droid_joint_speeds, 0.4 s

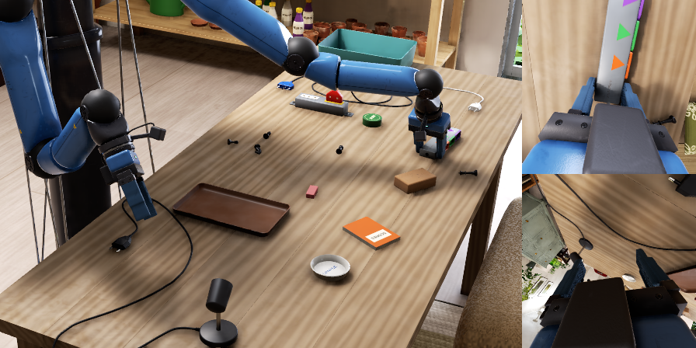R joints -5 12 124 0 -98 126, 575 -169 133, 62 6 -79, -69 52 -50, 94. L joints 40 53 37 -20 -83 72, 537 694 17, -13 34 -93, 94 35 0, 49. Torso joints 585. Base. Camera 1827 -837 970, -70 53 -47, 59 80 2

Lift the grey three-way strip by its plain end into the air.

[-0.01, 0.00, 0.01, 0.00, -0.01, 0.00, 0.00, 0.00, 0.00, 0.01, 0.00, -0.01, 0.00, 0.65, 0.001, 0.000, 0.000, 0.000]
